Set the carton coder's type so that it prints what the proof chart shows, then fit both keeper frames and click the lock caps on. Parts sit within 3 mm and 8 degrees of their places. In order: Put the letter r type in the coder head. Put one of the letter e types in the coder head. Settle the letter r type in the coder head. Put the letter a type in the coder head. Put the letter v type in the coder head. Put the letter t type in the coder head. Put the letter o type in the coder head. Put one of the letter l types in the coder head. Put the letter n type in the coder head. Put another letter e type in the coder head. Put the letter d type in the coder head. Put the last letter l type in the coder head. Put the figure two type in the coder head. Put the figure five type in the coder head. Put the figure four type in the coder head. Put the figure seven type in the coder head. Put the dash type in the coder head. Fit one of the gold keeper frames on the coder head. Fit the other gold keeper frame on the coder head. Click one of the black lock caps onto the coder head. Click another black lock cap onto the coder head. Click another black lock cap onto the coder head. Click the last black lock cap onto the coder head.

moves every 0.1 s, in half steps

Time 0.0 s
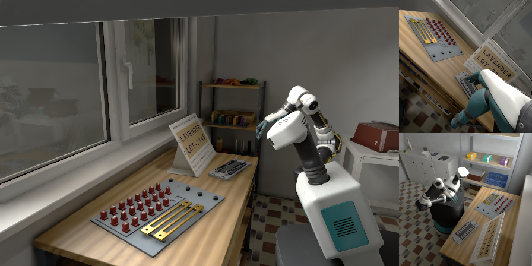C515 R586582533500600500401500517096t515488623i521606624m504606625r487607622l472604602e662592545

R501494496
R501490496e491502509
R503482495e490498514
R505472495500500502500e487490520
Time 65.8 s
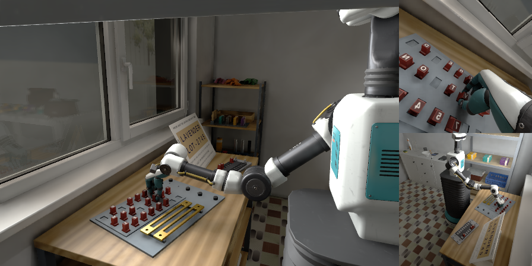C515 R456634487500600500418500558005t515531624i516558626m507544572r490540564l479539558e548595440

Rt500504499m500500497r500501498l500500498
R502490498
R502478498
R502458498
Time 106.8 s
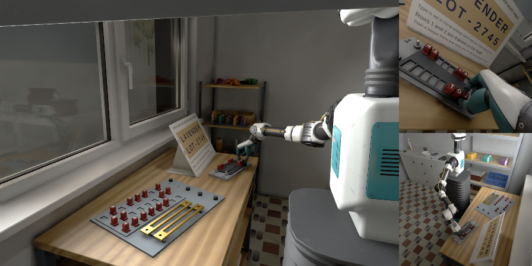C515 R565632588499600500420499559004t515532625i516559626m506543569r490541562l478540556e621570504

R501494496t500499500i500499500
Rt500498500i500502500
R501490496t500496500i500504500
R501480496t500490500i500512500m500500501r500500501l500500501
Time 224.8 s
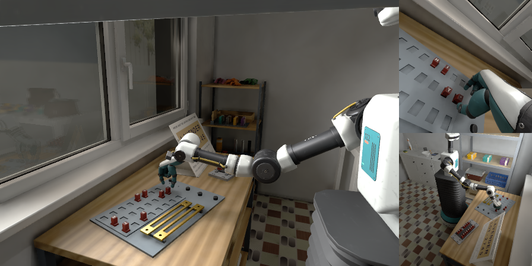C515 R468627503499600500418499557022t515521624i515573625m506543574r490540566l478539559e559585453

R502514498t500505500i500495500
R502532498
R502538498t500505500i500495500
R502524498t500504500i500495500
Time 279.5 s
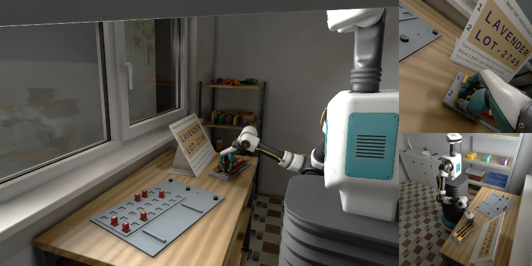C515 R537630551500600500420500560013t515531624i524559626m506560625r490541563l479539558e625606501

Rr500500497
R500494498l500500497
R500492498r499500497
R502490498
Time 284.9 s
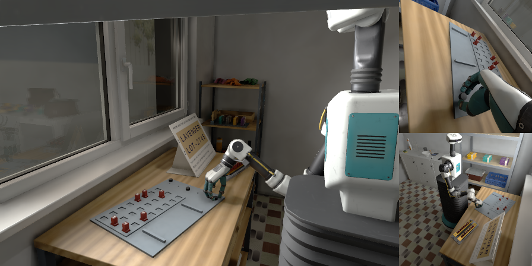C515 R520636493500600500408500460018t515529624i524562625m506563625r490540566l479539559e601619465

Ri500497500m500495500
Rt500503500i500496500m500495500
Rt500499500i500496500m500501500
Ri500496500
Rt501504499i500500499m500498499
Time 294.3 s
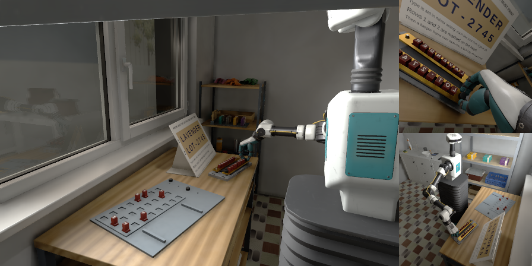C515 R570630595500600500419500559016t515529624i524561625m506560626r490541566l478539560e646572523

Rt500501500i500499500m500499500
R501496496t501506499i499498499m500498499l501501499
Rr500500497l501501497
Rt501507498i499497499m500497498
Rr500500497
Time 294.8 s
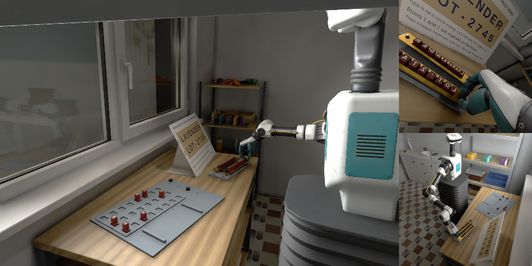C515 R570630595500600500419500559014t515531624i524561625m506559625r490541563l479540557e646572523

R502494498t500505499r500500497l500500498
R502492498l500500498
R502490498r500501497l500500498
R501490496l500501498
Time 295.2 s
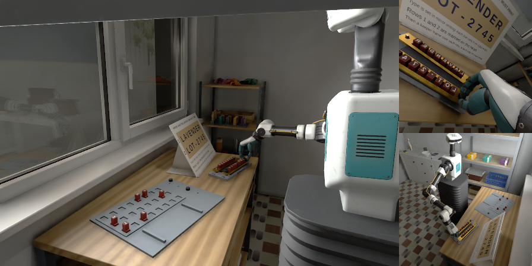C515 R570630595500600500419500559014t515531624i524561625m506559625r490541561l479540555e646572523

Rt500506499i500496499
Rt500507498m500496499r500501499
Rr500501498l500501499
hold
Rl501500499
R500492498t500503499i499498499m500498499
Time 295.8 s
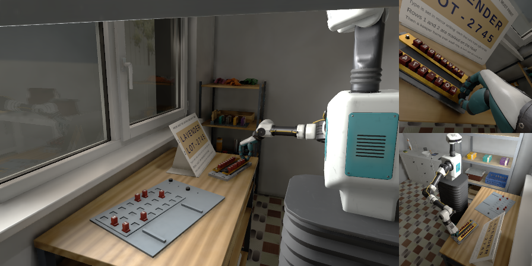C515 R570629595500600500419500559013t515532624i524560625m506559626r490542558l478541553e646571524

R502490498t500500501i499500500m500500499r500500501l500500501
Rt500498500i500502500m500502500
R501492496t500496500i501505500m500505500
R499488496t500493499i501508500m500510500r500500502l500499501
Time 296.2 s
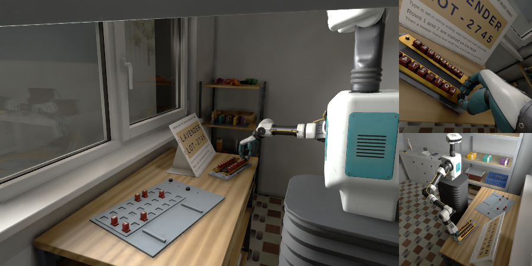C515 R570628595500600500419500559017t514530625i524562625m506561625r490542559l478541554e647571524

R499474494t500495500i500507500m500508500l500500502
R488464484l501498503
R466462461t501499500r500500502l501498503
R442472436l501499503
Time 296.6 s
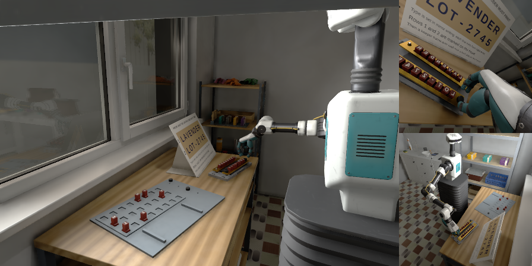C515 R567624592500600500420500559029t514525624i524569625m506569625r490542561l478539557e648567525

R423484416r500500502l501499502
R414494407r500500502l500500502
R407498404r500500502
R405496403
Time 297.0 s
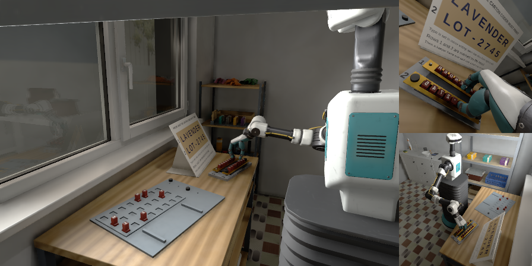C515 R552622576500600500420500559029t515525624i524569625m506569625r490542564l479539559e640583519

R407496402r500499501
R407496402r500499501
R407498402
R407498402r500499501
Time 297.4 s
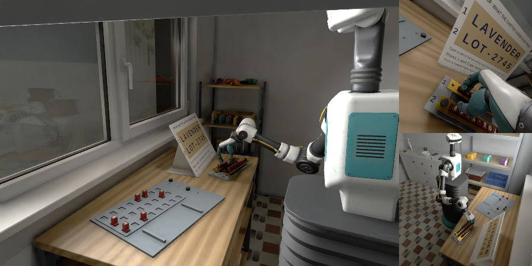C515 R534622559500600500420500560029t515525624i524569625m506569625r490541565l478539559e619602506

R407498402
R409498402r500499501
R409498402
R407498402
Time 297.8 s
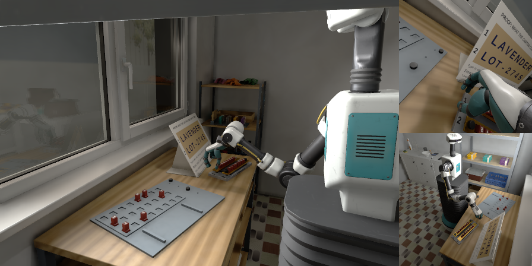C515 R517622541500600500420500560029t515525624i524569625m506569625r490540566l478539559e595610487

R407496402
R409498404
R409498404
R419502415
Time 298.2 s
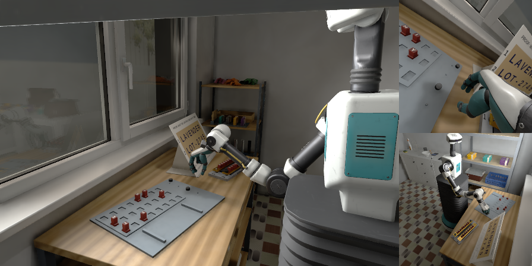C515 R499622524500600500420500560029t515525624i524569625m506569625r490540566l478539559e577608468

R435506429
R459512451
R480518475
R493520491
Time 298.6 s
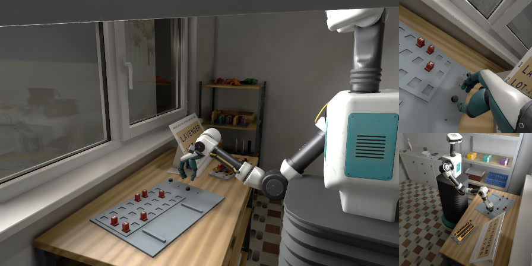C515 R490624514500600500420500560029t515525624i524569625m506569625r490540566l478539559e571606459

R500516498
R502508498
R502502498
hold
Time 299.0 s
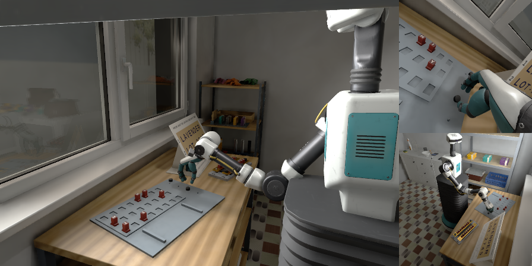C515 R490627514500600500420500560029t515525624i524569625m506569625r490540566l478539559e571606459

hold
R502518500
R500538500
R502546498
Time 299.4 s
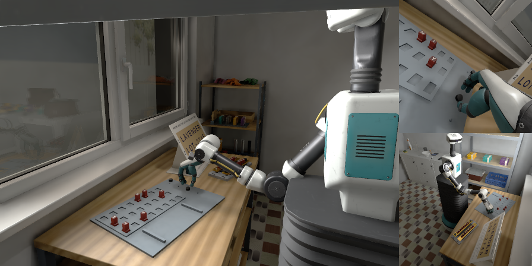C515 R489632514500600500420500560029t515525624i524569625m506569625r490540566l478539559e573607459

R500532498500500500500
R502520498
R502512498
hold
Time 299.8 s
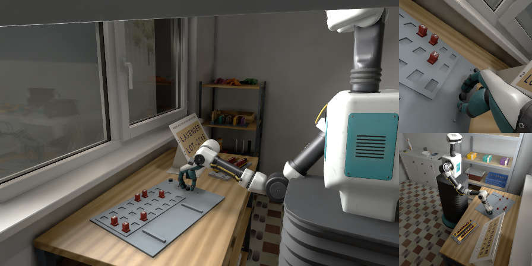C515 R490636514500600500420500560029t515525624i524569625m506569625r490540566l478539559e574608459

hold
hold
Rt500504500i500495500m500495500
hold
Rt500504500i500495500m500495500
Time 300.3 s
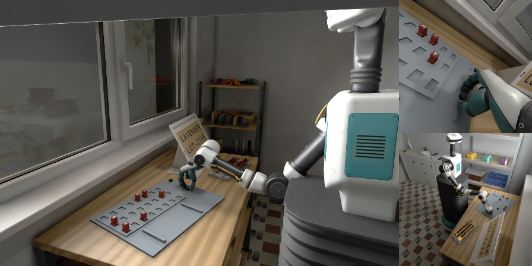C515 R489636514500600500420500560022t515528624i524565625m506565625r490540566l478539559e574608459

Rt500504500i500495500m500495500
Ri500495500m500495500
Rt500503500i500495500m500495500
Rt500499500i500494500m500497500
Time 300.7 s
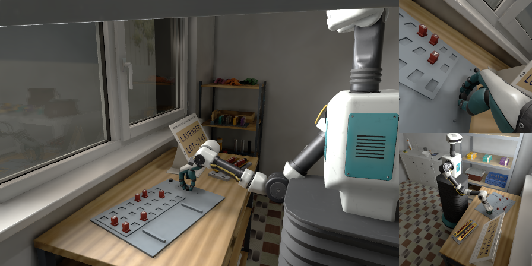C515 R489636514500600500420500560015t515530624i524559626m506561626r490540566l478539559e574608459

Ri500495500m500500499
Rm500500499
Rt500505499i499498499m500496499r500500499
Rt500507499r500500497l501501498
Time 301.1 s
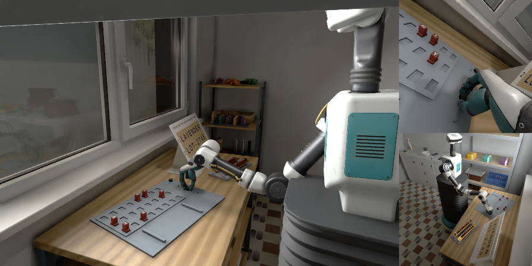C515 R489636514500600500420500560014t515530624i524557626m507560626r490540565l478539559e574608459

Rt500505499
R502496498i499498499r500500497l501500497
R500488498r500501498l500500498
R500474498r500501498l500500498
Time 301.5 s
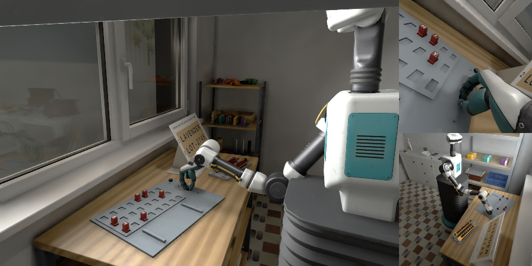C515 R489636514500600500420500560013t515530624i524557625m507560626r490540562l479540556e574608459

R500450500
R507432505
R524430527
R545438556
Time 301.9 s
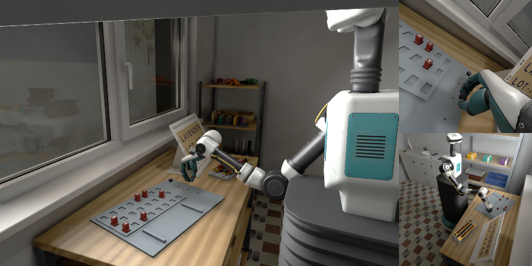C515 R492625517500600500420500560013t515530624i524557625m507559626r490541561l479540555e572606460

R562460580
R572476593
R576490594t500505499m499497498r500501499
R576490594l500501499
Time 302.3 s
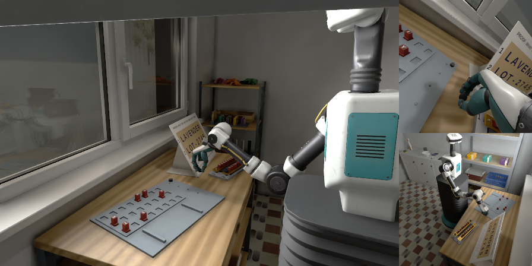C515 R505621534500600500420500560013t515530624i524557625m506559626r490541561l479540555e581608476

R576490594
R576492592
R572492591
R569496585t500506499r499500499
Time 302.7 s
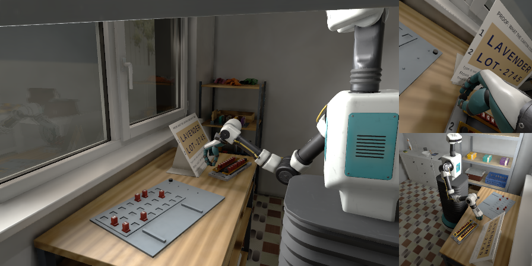C515 R519620551500600500420500559013t515530624i524557625m506559625r490542560l478541554e596606494

R555500569
R541508549t499506499m500497499l500500499
R520514523
R509518507
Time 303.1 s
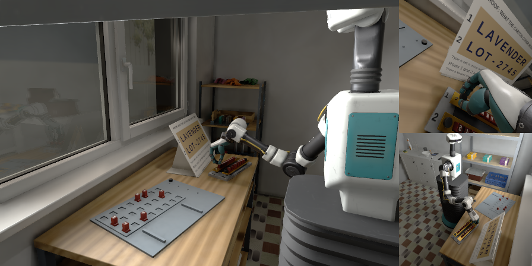C515 R526623560500600500420500559013t515530625i524557625m506560625r490542559l478541554e606603503

R500516498
R499510496
hold
R502498498
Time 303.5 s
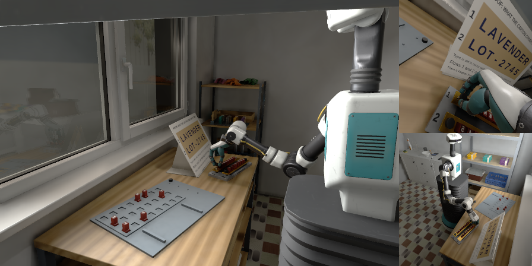C515 R525625560500600500420500559013t514530625i524557625m506560625r490542559l478541554e606604502

hold
hold
R497508496
R495518495
R495522495
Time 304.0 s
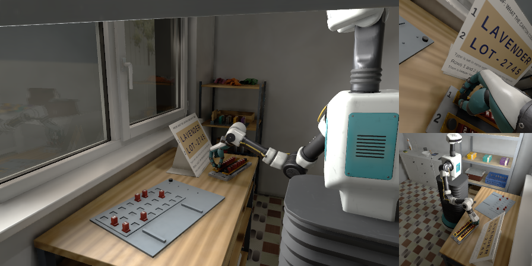C515 R525627560500600500420500559013t514530625i524557625m506560625r490542559l478541554e606604501

R500514498
R502510498
R502506498
hold
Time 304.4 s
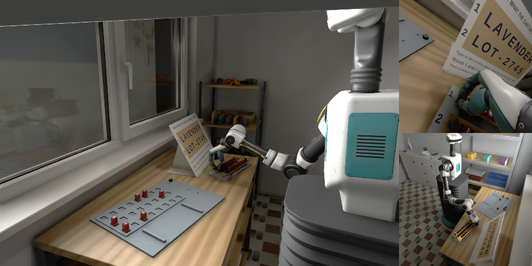C515 R525630560500600500420500559013t514530625i523557625m506560625r490542559l478541554e606605500

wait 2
Rt500503499i500499500m500498499
Rt501500500i500500501m500499500
R502494498t500498500i500502500m500502500
R502490498t500496500i500504500m500505500
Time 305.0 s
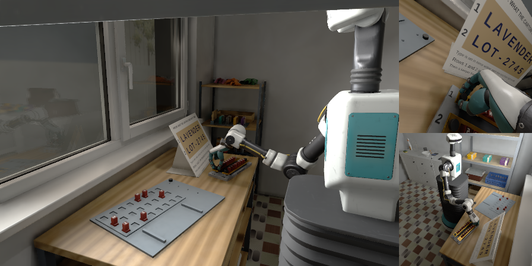C515 R525630560500600500420500559016t515529625i524558626m506561626r490542559l478541554e606605500

R502482500t500493500i501512500m500509500r500500502l500500501
R500474502t500495500i500509500m500507500r500498503l500500502
R493472509t500499500r500498503l500500503
R484478514r500498503l500500502
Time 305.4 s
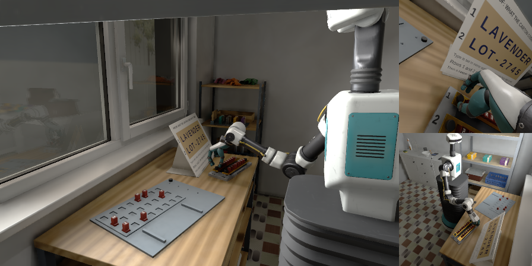C515 R524626561500600500420500559029t515524625i524568626m506568625r490540562l478541556e605604502

R478488517r500500502l500500502
R480496515r500500502
R487506510
R496512503r500500502l501500501
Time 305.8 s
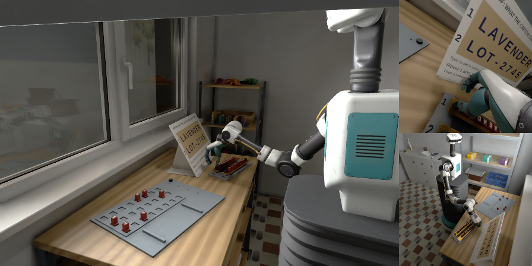C515 R521626564500600500420500559028t515525625i524568626m506568625r490539564l478541557e600602502

R502520498
R503524495t500501500r500501501
R502532498l500499501
R502536498
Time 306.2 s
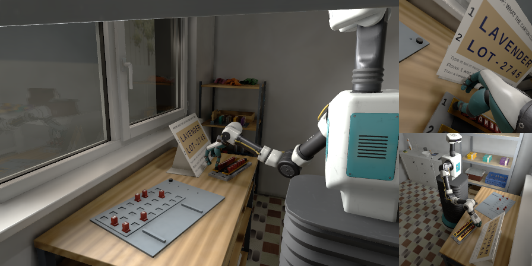C515 R521627564500600501420499559028t515525624i524568626m506568625r490540566l478540559e599602502

hold
R504534497t500502500l501499501
R504524497
R504512497
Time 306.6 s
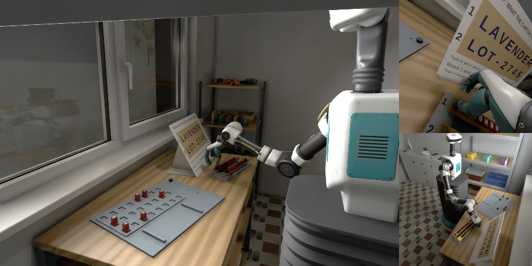C515 R521627564501600500420501559027t515526624i524568626m506568625r490540566l479539560e599602502

R503500495t500501501
R505490493
R512484486
R519484479
